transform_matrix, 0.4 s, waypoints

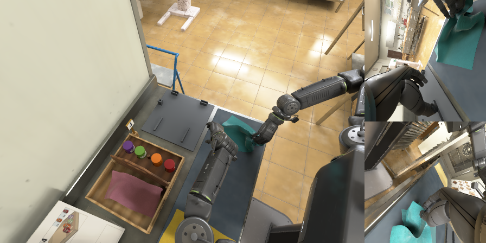R 307 -260 62, 31 3 -95, -10 100 -1, 0, tips 14 39 101, 17 50 105, 3 46 104, -11 43 102, -23 45 92. L 504 -143 111, 50 2 -87, -9 100 -3, 50, tips 13 -8 104, 18 -70 105, 3 -71 105, -11 -71 102, -23 -73 92. Base. Camera 391 239 857, 29 -44 -85, -86 -51 -3
right matrix: -0.945 -0.099 0.312 0.307 -0.095 0.995 0.025 -0.260 -0.313 -0.006 -0.950 0.062; gripper: 0.000; thumb: 0.014 0.039 0.101; index: 0.017 0.050 0.105; middle: 0.003 0.046 0.104; ring: -0.011 0.043 0.102; little: -0.023 0.045 0.092
left matrix: -0.863 -0.092 0.497 0.504 -0.092 0.995 0.023 -0.143 -0.497 -0.026 -0.867 0.111; gripper: 0.050; thumb: 0.013 -0.008 0.104; index: 0.018 -0.070 0.105; middle: 0.003 -0.071 0.105; ring: -0.011 -0.071 0.102; little: -0.023 -0.073 0.092
base: 0.000 0.000 0.000

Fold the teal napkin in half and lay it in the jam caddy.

right matrix: -0.943 -0.098 0.318 0.303 -0.094 0.995 0.027 -0.257 -0.319 -0.005 -0.948 0.052; thumb: 0.014 0.047 0.098; index: 0.017 0.040 0.102; middle: 0.003 0.044 0.103; ring: -0.011 0.045 0.102
left matrix: -0.858 -0.092 0.505 0.503 -0.095 0.995 0.020 -0.142 -0.504 -0.030 -0.863 0.111; gripper: 0.049; thumb: 0.013 -0.009 0.104; middle: 0.003 -0.070 0.105; ring: -0.010 -0.070 0.102; little: -0.023 -0.072 0.092
